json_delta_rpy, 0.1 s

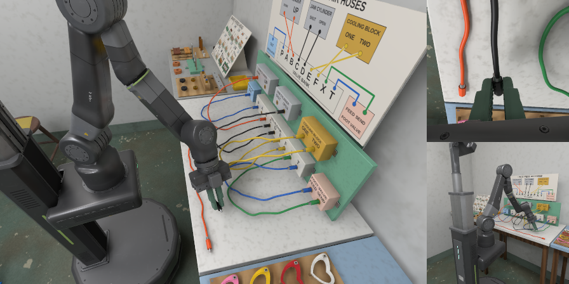R 406 -303 860, 8 -45 -89, 99 16 0, 12. Base. Camera 278 -635 1439, 24 70 -68, 94 -33 0

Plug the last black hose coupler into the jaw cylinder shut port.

{"arm": {"position": {"x": 12.2, "y": 3.7, "z": 18.7}, "rotation": {"roll": -0.9, "pitch": -0.1, "yaw": 1.1}, "grip": 0.00}}
